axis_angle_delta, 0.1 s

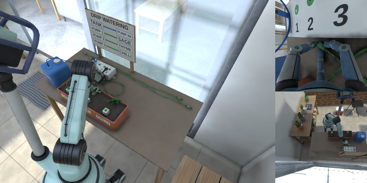R 532 400 797, 42 58 -70, -42 -56 -72, 23, tips 0 -21 147, 17 7 146, -17 8 146. Base. Camera -136 -432 1855, 53 35 -77, 55 -83 0

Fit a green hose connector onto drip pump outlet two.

position: 0.0 0.1 -0.3; rotation: -0.32 0.95 0.00 0.1; gripper: 2.6; thumb: 0.0 0.0 -0.1; index: 0.1 0.5 0.2; middle: -0.1 0.5 0.2
base: 0.0 0.0 0.0
